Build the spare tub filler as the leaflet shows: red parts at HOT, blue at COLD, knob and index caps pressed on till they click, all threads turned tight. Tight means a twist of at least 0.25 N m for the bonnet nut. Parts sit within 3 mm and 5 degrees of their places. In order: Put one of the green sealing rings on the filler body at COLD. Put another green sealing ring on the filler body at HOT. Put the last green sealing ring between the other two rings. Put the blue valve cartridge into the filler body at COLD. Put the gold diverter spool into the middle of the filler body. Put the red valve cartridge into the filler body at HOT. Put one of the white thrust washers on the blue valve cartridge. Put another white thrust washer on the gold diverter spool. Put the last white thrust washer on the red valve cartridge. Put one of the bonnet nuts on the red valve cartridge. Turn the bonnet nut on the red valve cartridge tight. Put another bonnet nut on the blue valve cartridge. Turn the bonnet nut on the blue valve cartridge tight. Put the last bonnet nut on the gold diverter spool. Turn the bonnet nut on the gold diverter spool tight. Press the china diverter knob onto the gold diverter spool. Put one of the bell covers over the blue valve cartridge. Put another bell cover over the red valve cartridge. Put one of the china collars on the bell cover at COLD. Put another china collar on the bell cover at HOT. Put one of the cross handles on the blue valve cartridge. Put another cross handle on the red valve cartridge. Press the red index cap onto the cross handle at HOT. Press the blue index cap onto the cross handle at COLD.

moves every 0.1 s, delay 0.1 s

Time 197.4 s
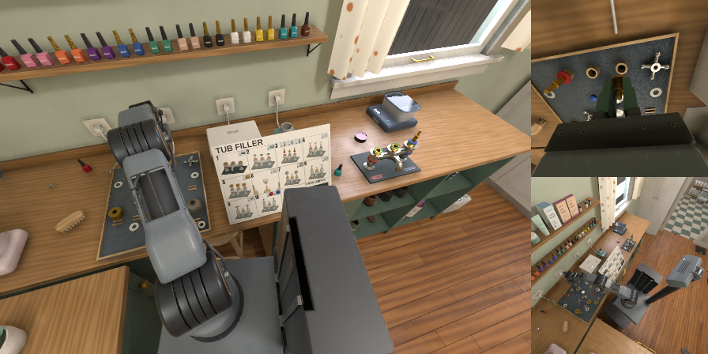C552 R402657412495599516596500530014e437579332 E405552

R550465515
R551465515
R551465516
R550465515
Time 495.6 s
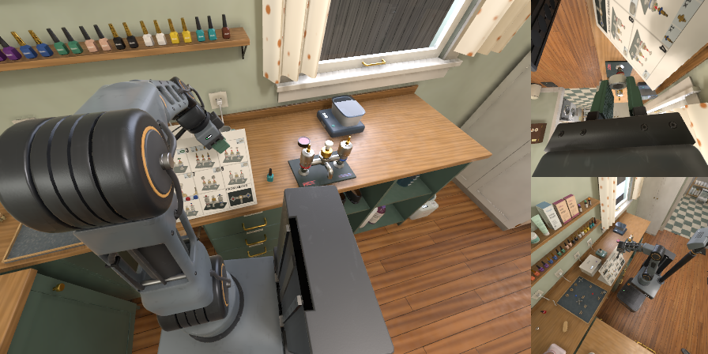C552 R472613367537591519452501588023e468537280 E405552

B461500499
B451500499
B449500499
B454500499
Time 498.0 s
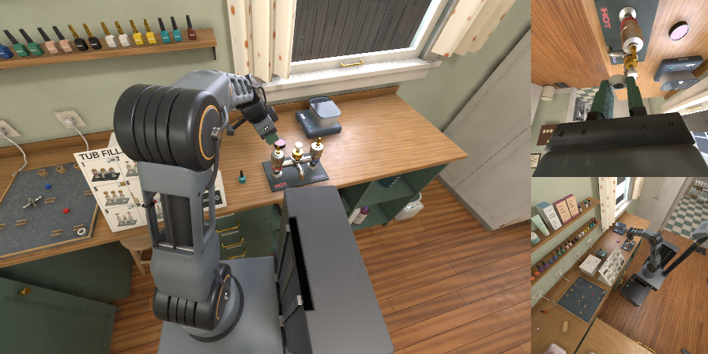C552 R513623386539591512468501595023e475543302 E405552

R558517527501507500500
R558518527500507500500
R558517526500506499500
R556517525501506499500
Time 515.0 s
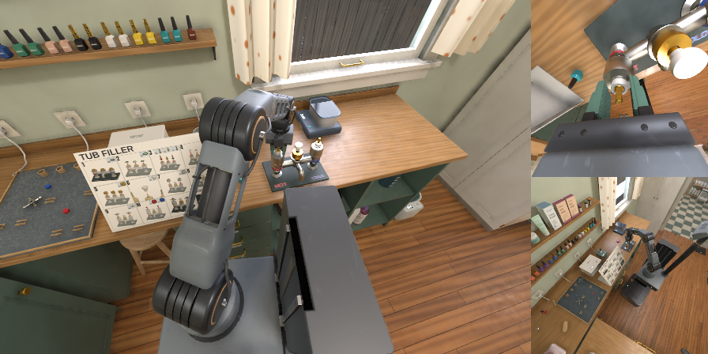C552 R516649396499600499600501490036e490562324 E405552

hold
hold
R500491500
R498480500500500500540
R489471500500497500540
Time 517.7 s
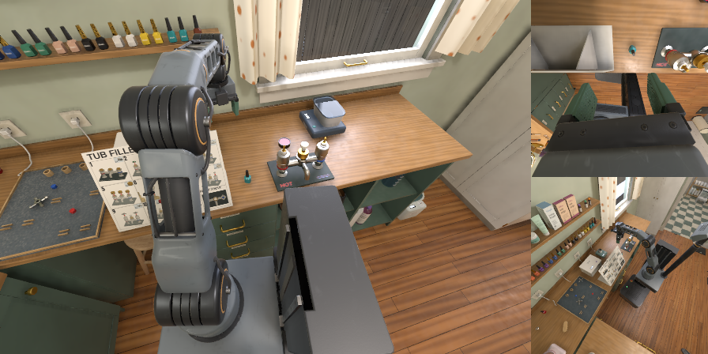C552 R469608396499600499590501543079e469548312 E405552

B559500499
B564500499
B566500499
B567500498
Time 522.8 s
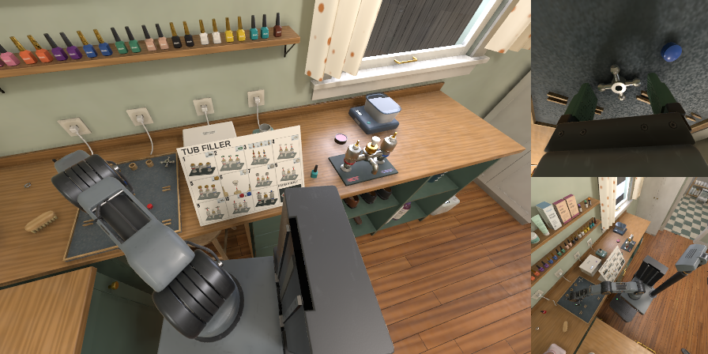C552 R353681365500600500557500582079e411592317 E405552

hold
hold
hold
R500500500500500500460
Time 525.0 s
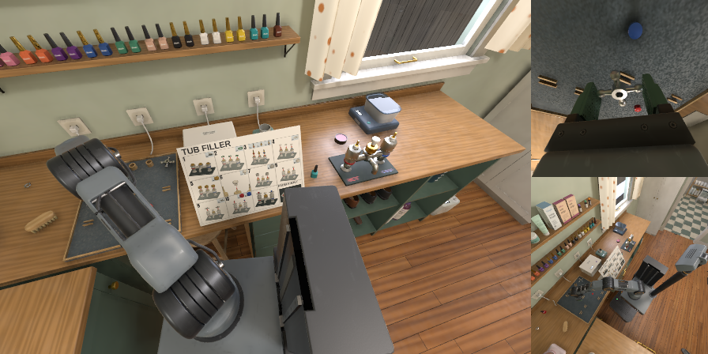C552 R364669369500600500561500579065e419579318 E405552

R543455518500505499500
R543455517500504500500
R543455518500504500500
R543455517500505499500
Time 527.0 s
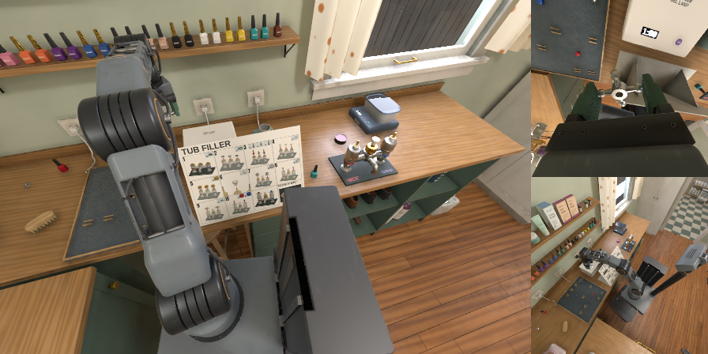C552 R423607393500600499576500565065e453552314 E405552

B472500501
B463500501
B456500501
B449500501
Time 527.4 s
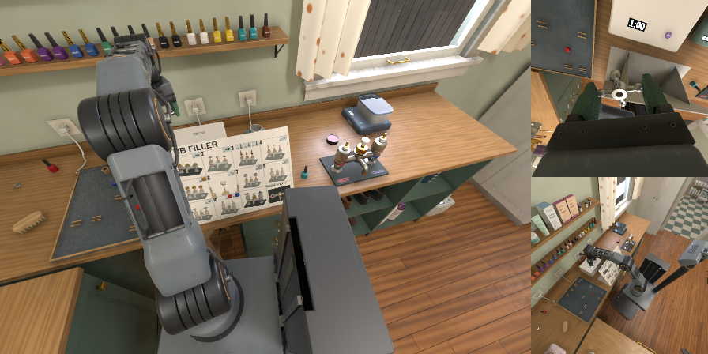C552 R423607393500600499576500565065e451552314 E405552

B442500501
B437500501
B433500501
B431500501
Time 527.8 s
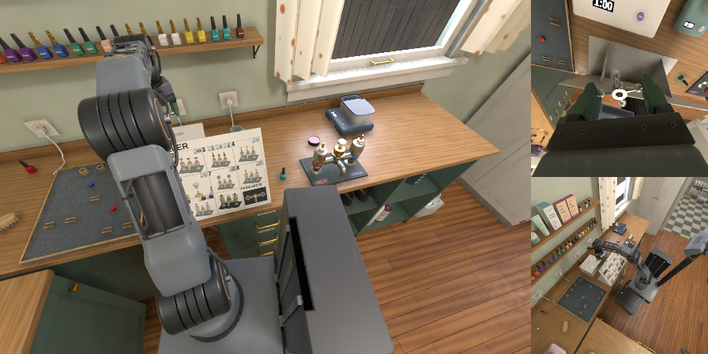C552 R423607393500600499576501565065e449552314 E405552

B430500502
B430500502
B430500502
B433500501
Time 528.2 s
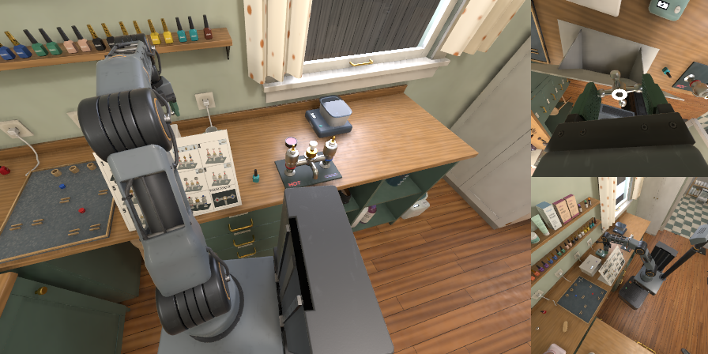C552 R423607393500600499576501565065e453552314 E405552

B438500501
B444500501
B450500501
B458500501
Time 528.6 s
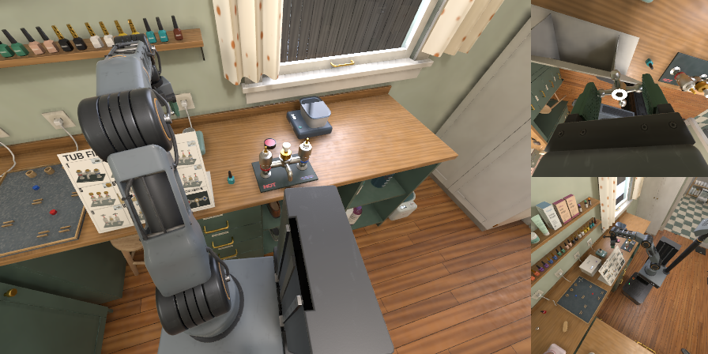C552 R423607393500600499576501565065e450552314 E405552

B466500501
B475500501
B484500500
B493500500
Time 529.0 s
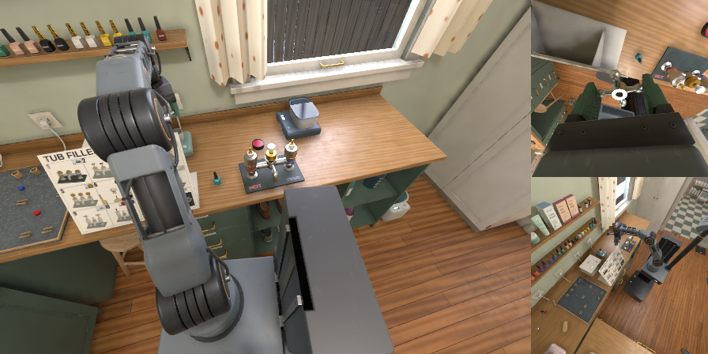C552 R423607393500600499576501565065e452552314 E405552

hold
hold
hold
hold
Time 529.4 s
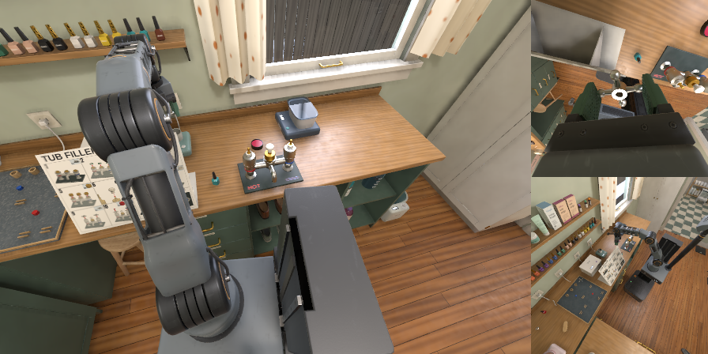C552 R423607393500600499576501565065e453552314 E405552

R510501501500501500500
R522503502500503500500
R538506505500505500500
R550509506500506500500
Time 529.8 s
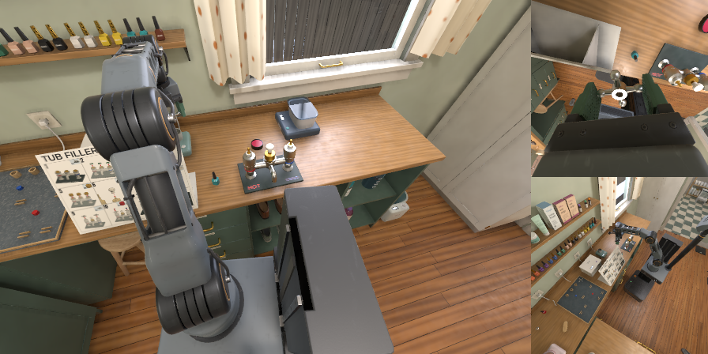C552 R430608394500600499578501563065e455551313 E405552

R559511507500506500500
R563512508500507500500
R565514508500507500500
R564516508500507499500
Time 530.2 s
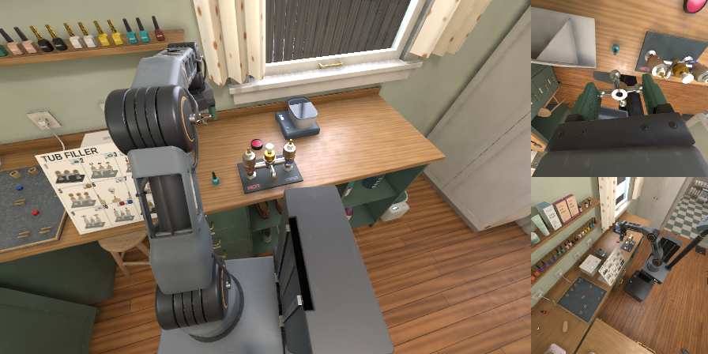C552 R455613397499600499584501555065e463549313 E405552

R563518507500506499500
R563521508500505499500
R562522508501506500500
R562522508501507500500
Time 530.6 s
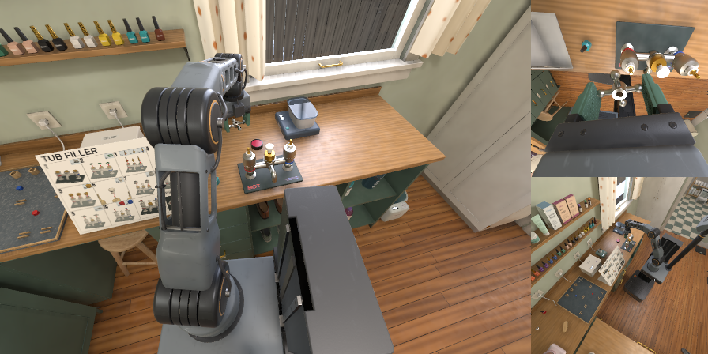C552 R482622400499600499588501547065e473552317 E405552

R562522508500507499500
R562522508500508499500
R561521508500508500500
R559520507501508500500
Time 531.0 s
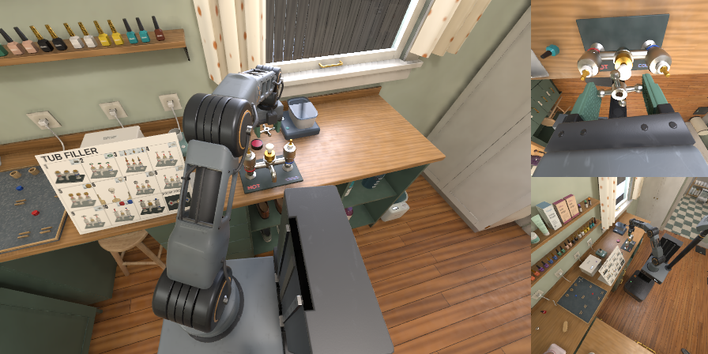C552 R509631403499600499593501537065e484559323 E405552

R552518507501507499500
R542515506500506499500
R529510504500504499500
R518506503
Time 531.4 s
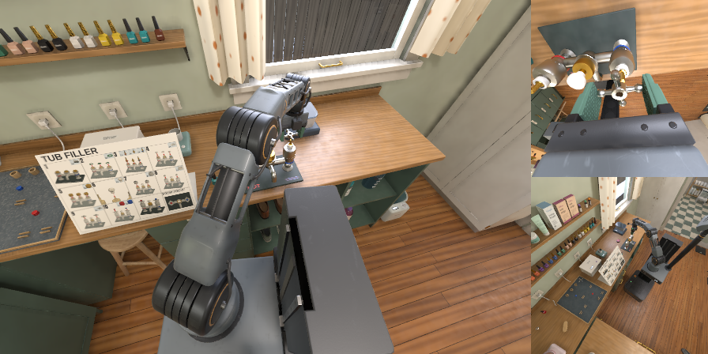C552 R529638405499600500596501528065e495569329 E405552

R509502502501501500500
R502500501500501500500
R500500500
hold
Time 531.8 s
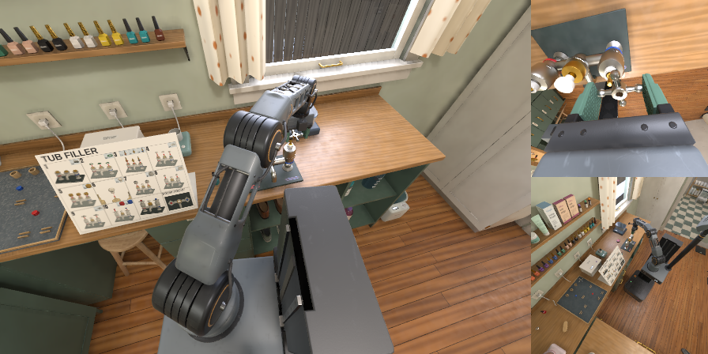C552 R533639406499600500596501526065e497573330 E405552

hold
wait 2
R494500498
R489502496500501500500
R490503497
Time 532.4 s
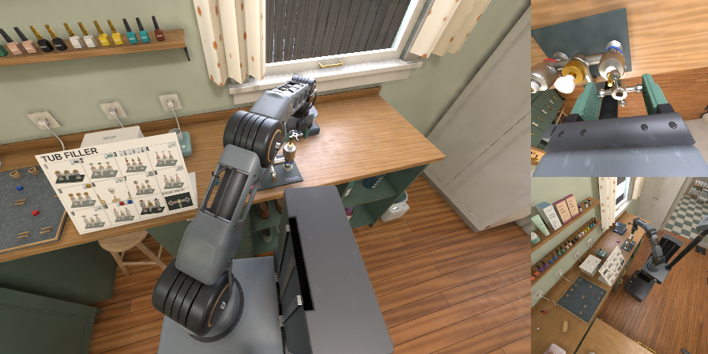C552 R533639405499600500596501526065e497572330 E405552

R494504498
R498506499
R499506500
R500503500
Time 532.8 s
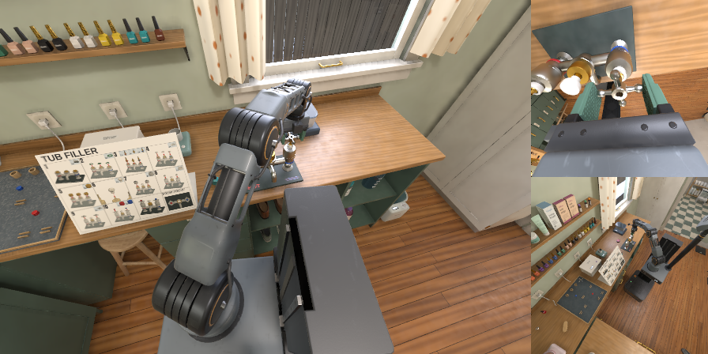C552 R529641404499600500597501526065e496570329 E405552

hold
hold
hold
R500505500
R500510500
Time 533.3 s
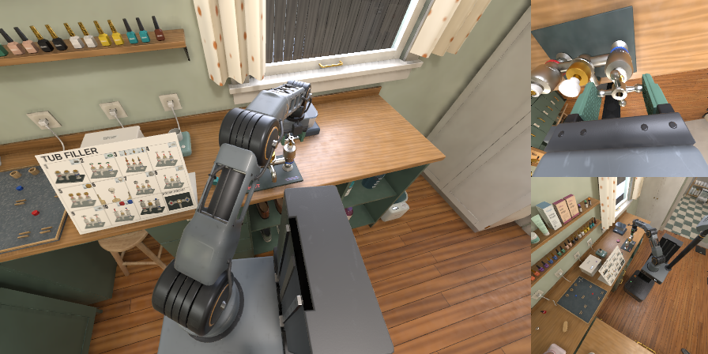C552 R529642404499600500597501526065e496571330 E405552

R500512500
R500510500
R500506499
hold
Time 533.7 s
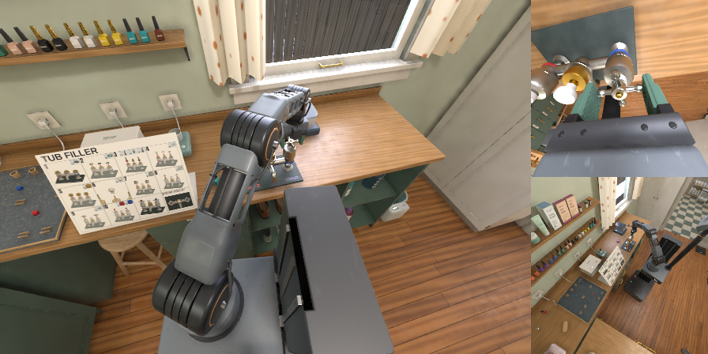C552 R529647404499600500597501526065e496572330 E405552

hold
R500501500500500500512
hold
hold
hold
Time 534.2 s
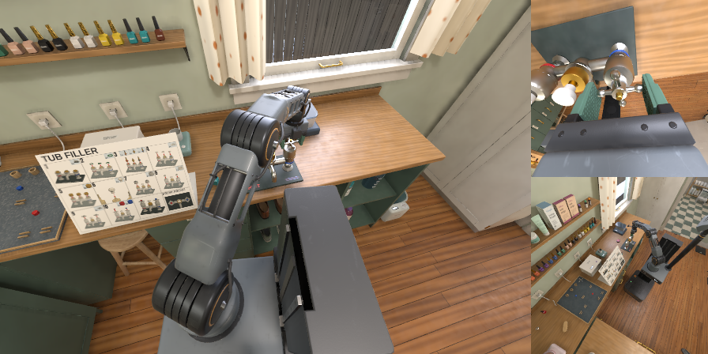C552 R529647404499600500597501526066e496572330 E405552

hold
hold
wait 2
R500490500
R498480500500501500503
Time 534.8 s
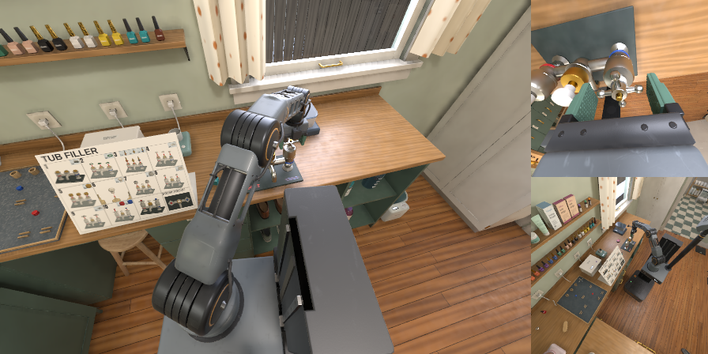C552 R529647404499600500597501526077e496572330 E405552

R487472502500506500500
R473469504500512500500
R459466506500518500500
R451466507500522500500
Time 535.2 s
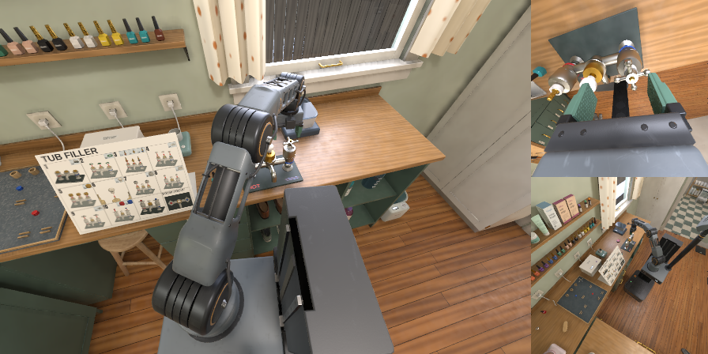C552 R521635406500600500599500513080e493568329 E405552

R447465508500524500500
R446465508500525500500
R448466507500524500500
R451468507499523500500
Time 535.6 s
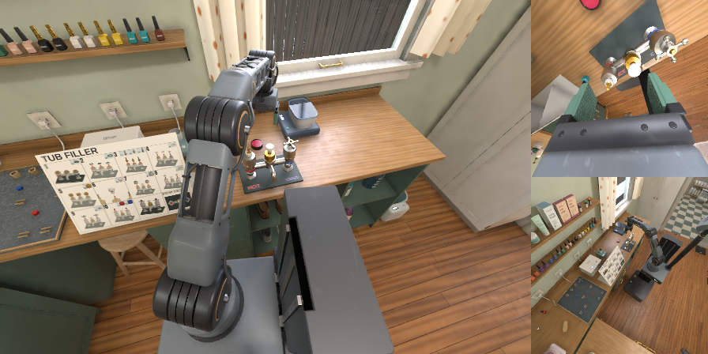C552 R499620409500600500597500478080e482562327 E405552

R458473506499519501500
R466479505500515501500
R477485503500511500500
R486491502500507500500
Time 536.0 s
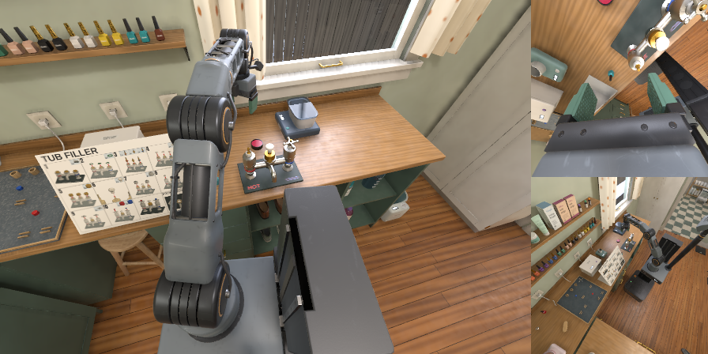C552 R482609412500600500588500453080e475561327 E405552

R493496502
hold
hold
hold
B501500500
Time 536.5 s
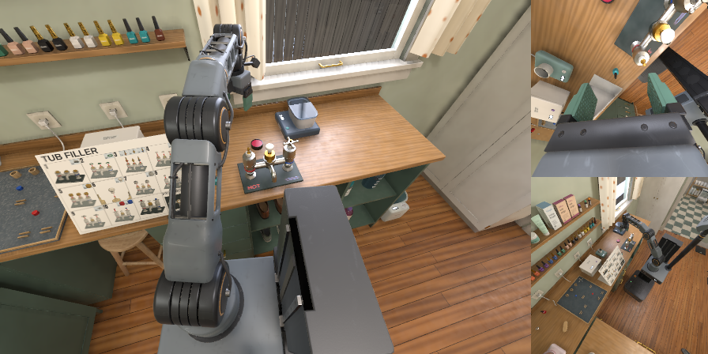C552 R480608412500600500586500450080e473562328 E405552

B507500500
B515500500
B523500500
B530500499
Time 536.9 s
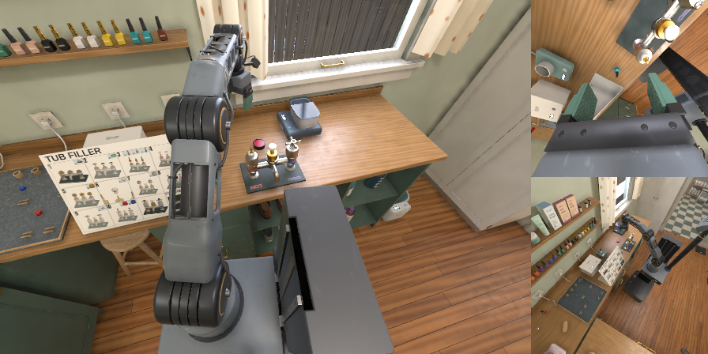C552 R480608412500600500586500450080e474562328 E405552

B538500499
B545500498
B551500498
B556500498
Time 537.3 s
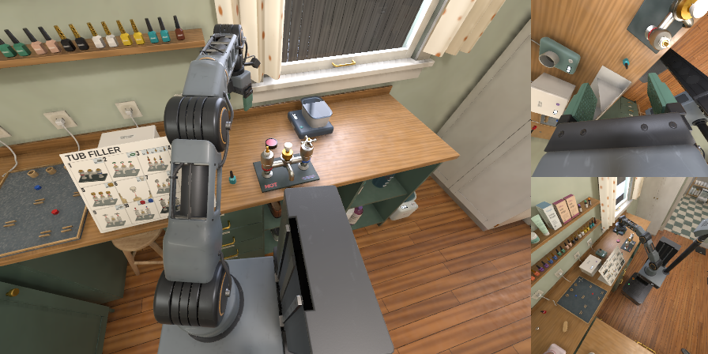C552 R480608412500600500586500450080e476562328 E405552

B561500498
B565500498
B568500498
B570500497
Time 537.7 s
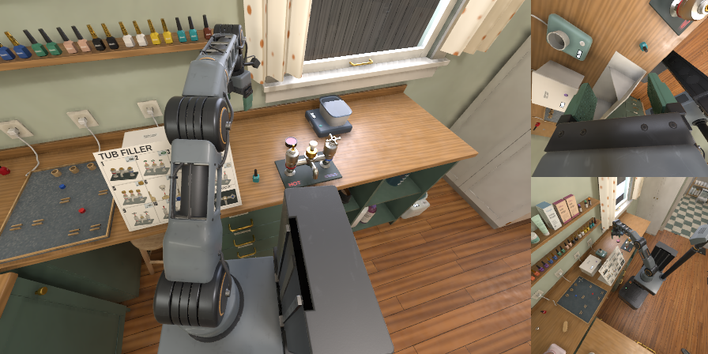C552 R480608412500600500586500450080e477562328 E405552

B572500497
B573500497
B572500498
B571500498
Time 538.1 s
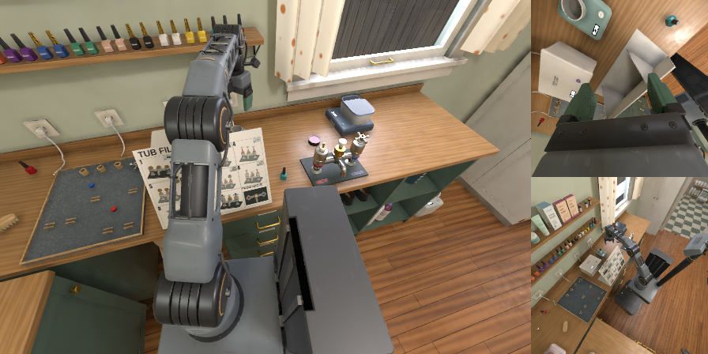C552 R480608412500600500586500450080e477562328 E405552

B570500498
B567500498
B562500498
B557500498
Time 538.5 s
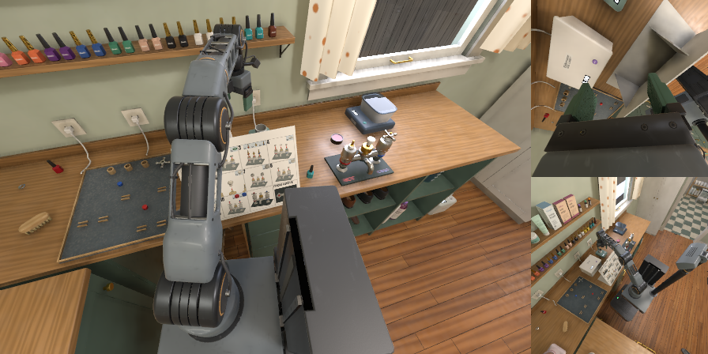C552 R480608412500600500586500450080e477562328 E405552

B552500498
B546500498
B539500499
B532500499
